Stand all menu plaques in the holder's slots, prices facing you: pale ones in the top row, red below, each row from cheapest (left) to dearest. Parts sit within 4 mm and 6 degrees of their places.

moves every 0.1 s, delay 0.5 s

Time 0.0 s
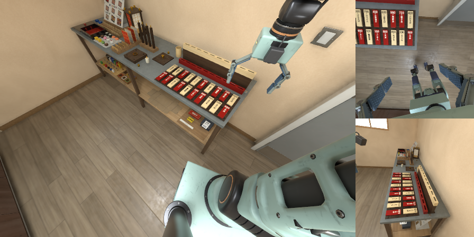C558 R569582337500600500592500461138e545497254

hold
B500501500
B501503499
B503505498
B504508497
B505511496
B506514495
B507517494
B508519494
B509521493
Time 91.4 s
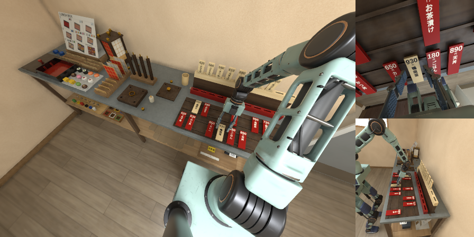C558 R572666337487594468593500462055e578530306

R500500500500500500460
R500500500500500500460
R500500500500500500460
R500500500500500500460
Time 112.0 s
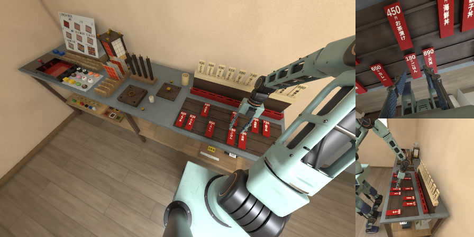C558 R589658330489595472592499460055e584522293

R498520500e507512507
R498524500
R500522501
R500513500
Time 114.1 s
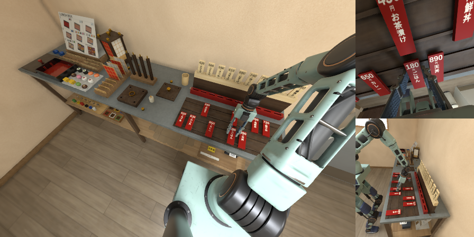C558 R588668330487594469592500462041e588532301

R476488532514489496500
R477488533514489498500
R478489533514489498500
R478490532514488498500
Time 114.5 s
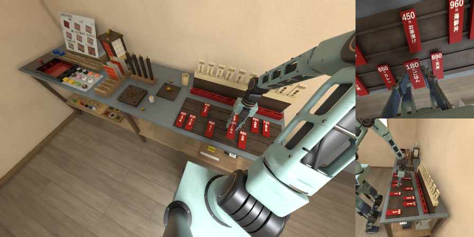C558 R582656338497599489595500468041e577517292

R478490533514488499500
R479491533514488500500
R479491533514489501500
R478491534514488501500
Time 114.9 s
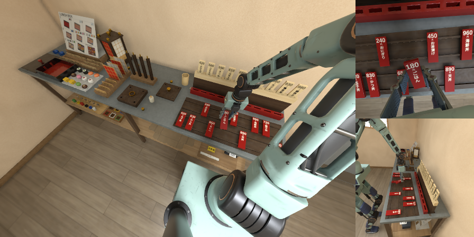C558 R572651352502599511599500483041e569513290

R478491534514489501500
R477492536515490502500
R476492538516492503500
R473492538517494504500
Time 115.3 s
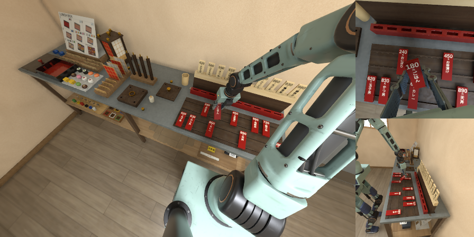C558 R563647367500595531600499501041e566512291

R471493538517497504500
R472495536517502504500
R474496533516506503500
R481496528515510502500
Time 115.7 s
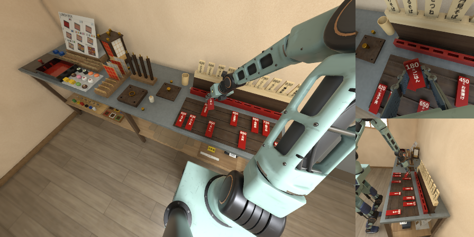C558 R554644381493587548599499516041e565514293

R487498524513514501500
R492499519511515500500
R495500516510516500500
R498501514510516500500
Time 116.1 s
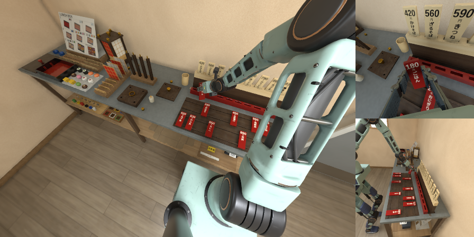C558 R540641399486570570598501519041e552519304

R500502512510516499500e458520509
R501502511510516498500e459522508
R502502511509517498500e464524508
R504505512508517498500
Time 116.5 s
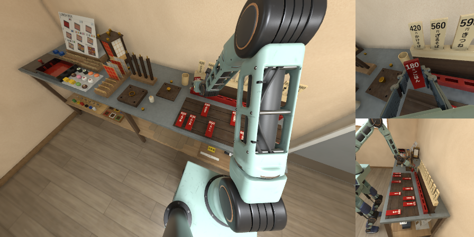C558 R535639409500555583600500501041e534524310

R505507512506515498500
R503509508503509498500
R501508502
R500506499
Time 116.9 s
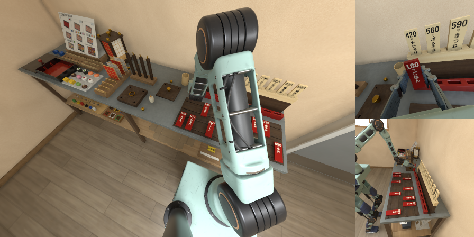C558 R535640414518543588598500480041e521531313

R500505500
R500503501
R500501500
hold
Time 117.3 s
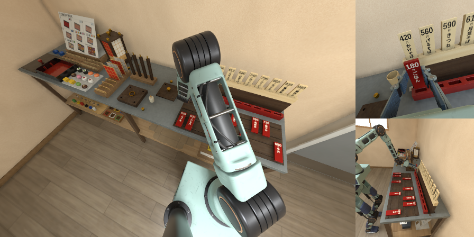C558 R536643419538535586592499460041e510542317

hold
hold
R499504500501501500500
R499508500502502501500
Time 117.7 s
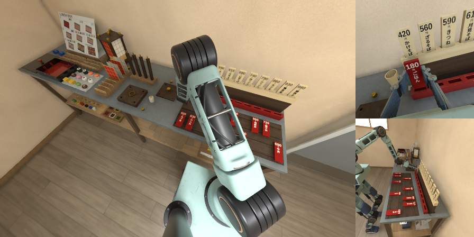C558 R536644419537535586592499460041e510543317

R499514500
R500518499
R500520500
R499519500
R500512499
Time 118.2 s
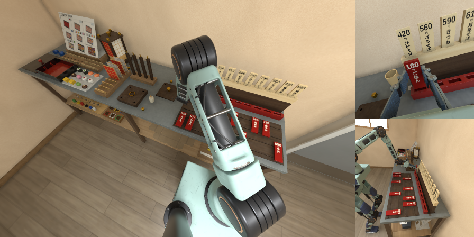C558 R536646419538534586591500460041e509545318

R500504499
R500501499499500500500
hold
hold
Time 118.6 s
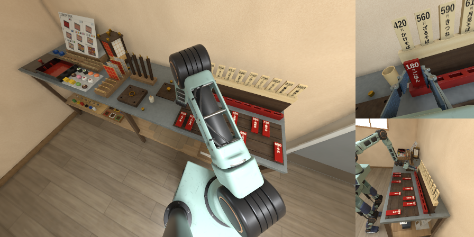C558 R536653419538533586591501459041e508552321

R500501500499500500514
hold
hold
R500499500
hold
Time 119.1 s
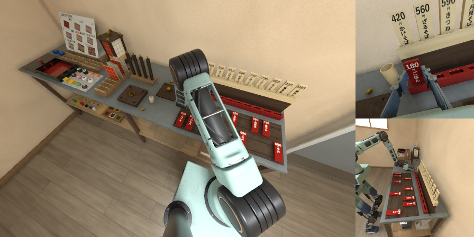C558 R536655419538533586591501459041e508553322

hold
hold
hold
R495498489496499502500
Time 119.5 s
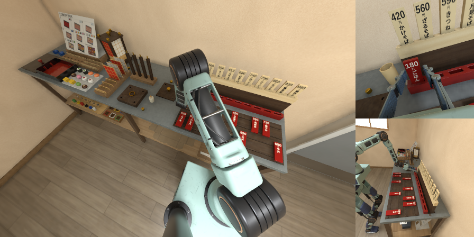C558 R536656419538534586591500459055e508553321

R491496479491497504500
R491494477488493505500
R495494480486490505500
R499495482486489504500
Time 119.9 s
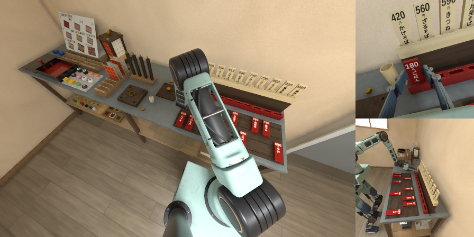C558 R536655419538534586591500459055e508552321

R501495483486489503500
R503495484485489503500
R507495486485489503500
R511496488485489502500
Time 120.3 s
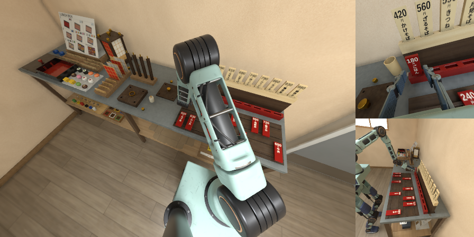C558 R533654411530548583594501466055e511543318

R512497489485490501500
R512497488484493501500
R513498487482497501500
R513501487482500501500
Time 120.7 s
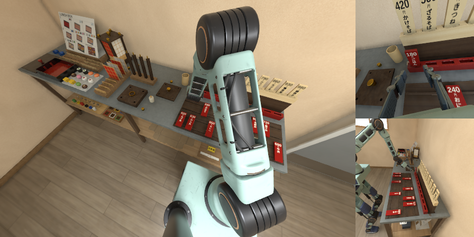C558 R533651403514566574598500482055e523529312

R511504487482501501500
R512506486482504501500
R512507486482506501500
R511507487482507501500
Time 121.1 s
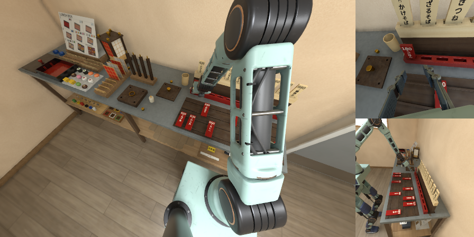C558 R538650398504582558600499495055e534522308

R512507488483508502500
R512508488484508503500
R512508488484508503500
R512507489484508503500
